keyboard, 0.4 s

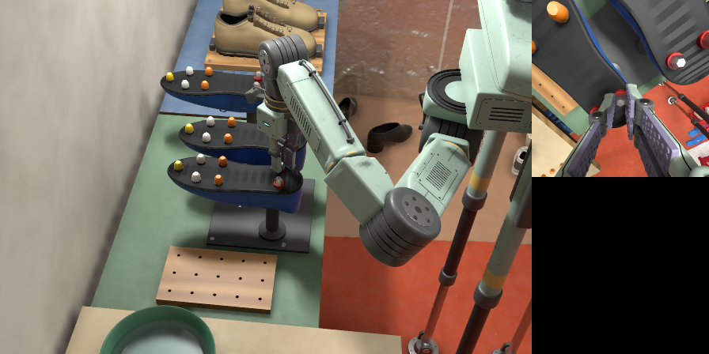R 31 910 976, 0 100 0, 68 0 73, 13. Base. Camera 1869, 0 70 71, 100 0 0

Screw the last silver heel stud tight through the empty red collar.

> e6 x13
